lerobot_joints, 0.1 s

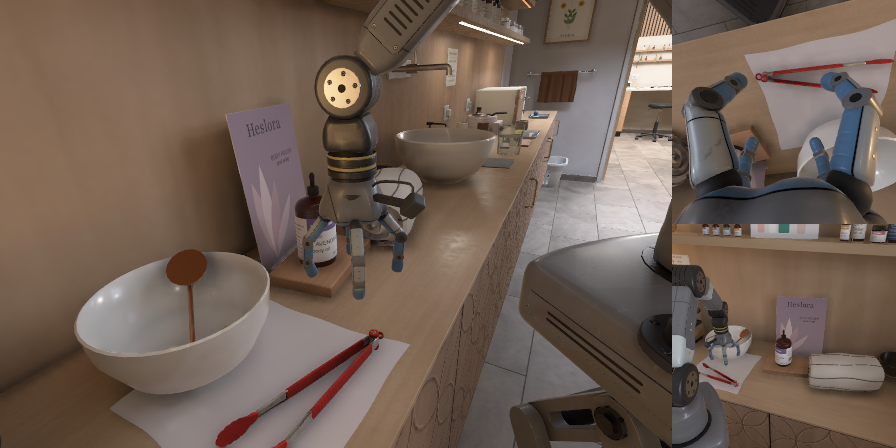R joints -61 35 101 0 44 -19, 215 348 167, 0 0 -100, 19 98 0, 100, tips 0 -57 123, 57 0 123, 0 57 123, -56 0 123. Torso joints 289. Camera -199 458 407, 90 -19 -38, -22 -97 -5
{"j1.pos": -60.7, "j2.pos": 34.5, "j3.pos": 101.3, "j4.pos": 0.2, "j5.pos": 43.9, "j6.pos": -18.6, "grip.pos": 80, "thumb_x.pos": 0.0, "thumb_y.pos": -56.6, "thumb_z.pos": 123.1, "index_x.pos": 56.7, "index_y.pos": 0.0, "index_z.pos": 123.1, "middle_x.pos": 0.0, "middle_y.pos": 57.0, "middle_z.pos": 122.9, "ring_x.pos": -56.3, "ring_y.pos": 0.0, "ring_z.pos": 123.4, "t1.pos": 289.4}

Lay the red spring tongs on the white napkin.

{"done": true}
